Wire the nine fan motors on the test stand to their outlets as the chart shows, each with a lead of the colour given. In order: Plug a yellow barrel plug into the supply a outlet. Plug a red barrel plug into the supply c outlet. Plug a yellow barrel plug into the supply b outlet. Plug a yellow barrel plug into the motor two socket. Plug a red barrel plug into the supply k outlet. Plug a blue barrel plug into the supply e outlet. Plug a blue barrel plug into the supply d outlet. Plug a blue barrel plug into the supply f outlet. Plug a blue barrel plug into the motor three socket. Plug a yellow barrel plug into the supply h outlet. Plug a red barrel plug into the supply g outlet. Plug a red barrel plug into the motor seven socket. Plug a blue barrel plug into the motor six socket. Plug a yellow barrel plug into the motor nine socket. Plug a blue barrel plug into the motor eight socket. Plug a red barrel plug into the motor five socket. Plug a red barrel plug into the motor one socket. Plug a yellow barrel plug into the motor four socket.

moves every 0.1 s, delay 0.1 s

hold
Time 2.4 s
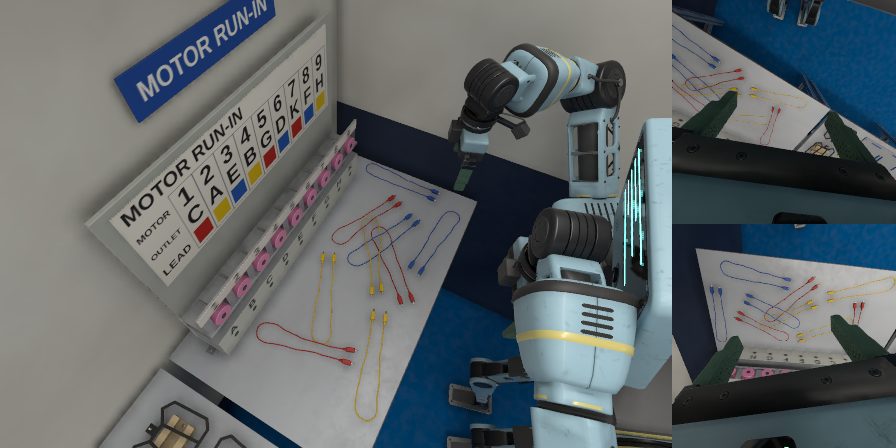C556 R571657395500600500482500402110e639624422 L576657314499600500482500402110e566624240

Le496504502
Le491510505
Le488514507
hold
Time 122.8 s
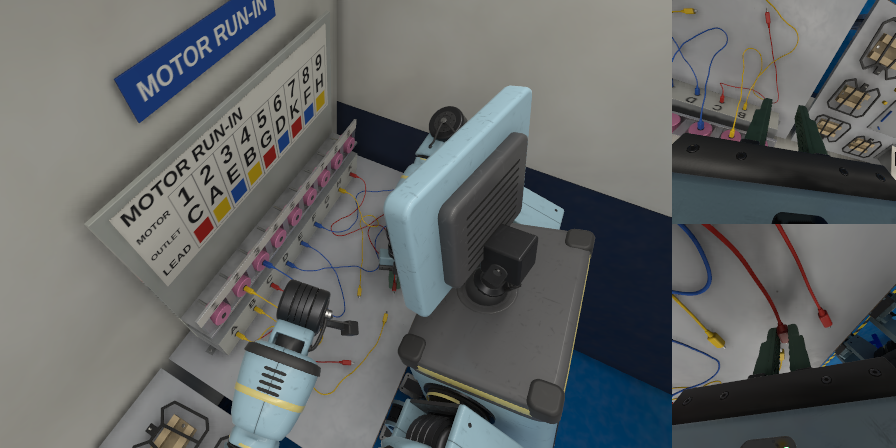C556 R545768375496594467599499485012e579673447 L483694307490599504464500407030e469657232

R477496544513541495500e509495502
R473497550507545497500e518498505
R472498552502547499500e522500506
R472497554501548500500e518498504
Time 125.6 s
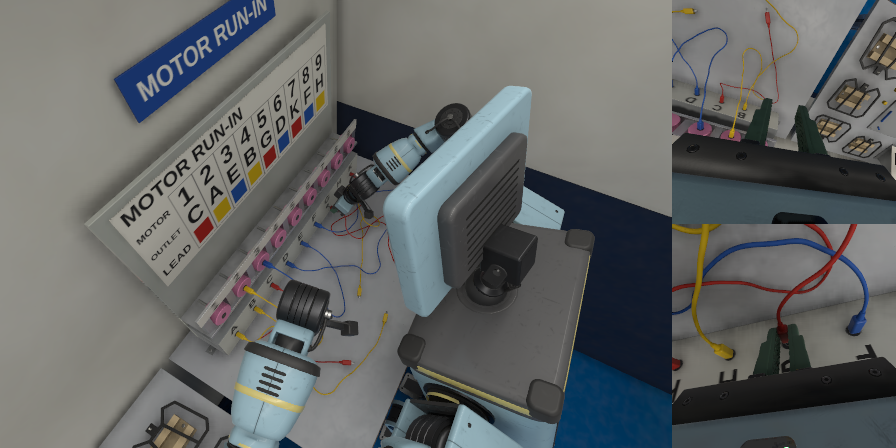C556 R499765447456587525451500413012e582672448 L483694307490599504464500407030e469657232

R494500503
R493500503
R493500504
R491500504
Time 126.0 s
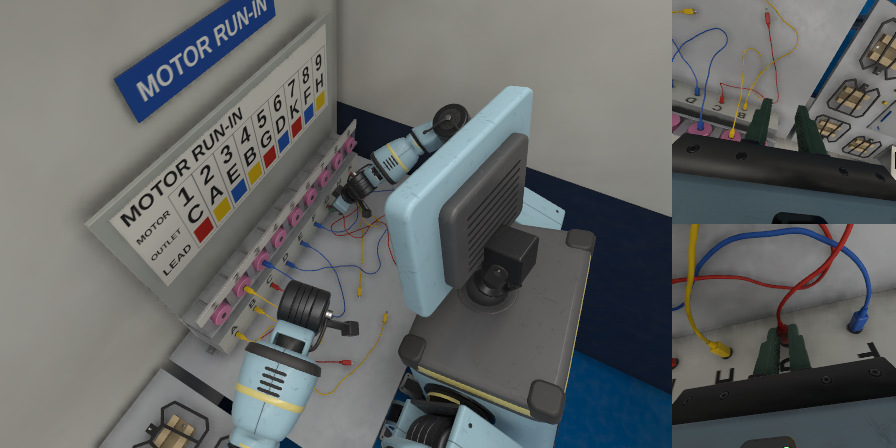C556 R497765448457587524451500413012e581671447 L483694307490599504464500407030e469657232

R490500505
R489500506
R490500505
R488500507
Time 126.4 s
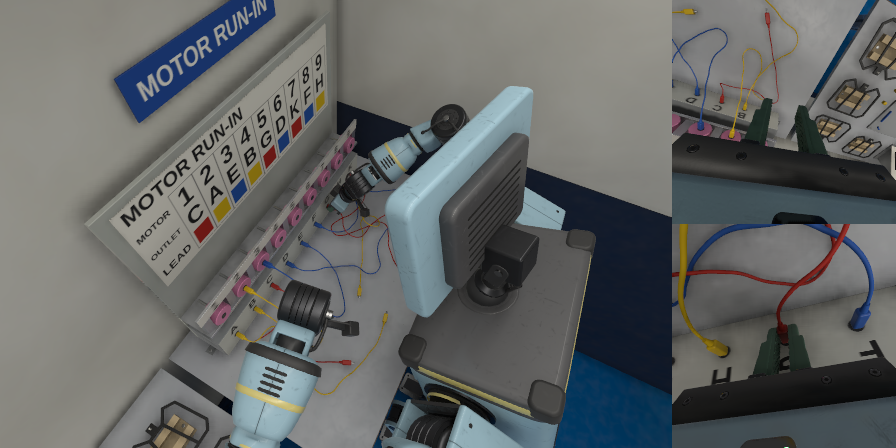C556 R496765449458587524451500413012e579671447 L483694307490599504464500407030e469657232

R498501501500500500500
R498500501501500501500
hold
hold
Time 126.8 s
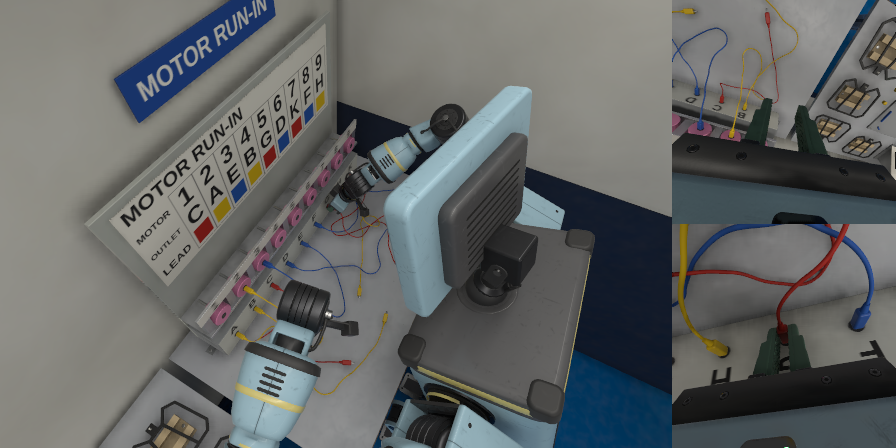C556 R496765449458588524451500413012e579671447 L482694307490599504464500407030e469657232

hold
hold
R499500500501499502500
R500500499
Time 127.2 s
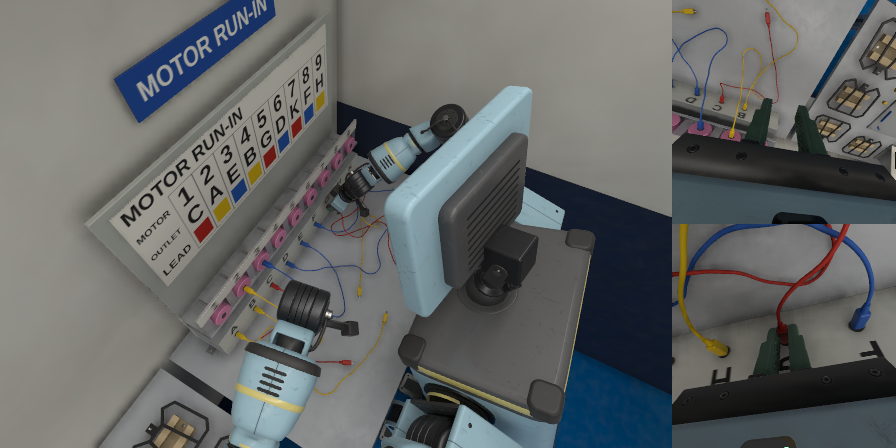C556 R496765449458587524451500413012e579671447 L483694307490599504464500407030e469657232

R500499499500500501500
hold
hold
R500499499500500500518
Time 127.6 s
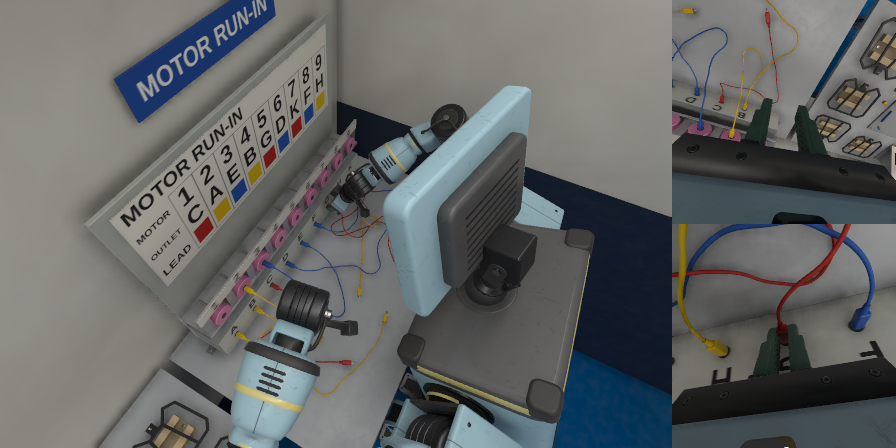C556 R496765449457587525451500413012e580671447 L482694307490599504464500407030e469657232

hold
hold
hold
R501499500
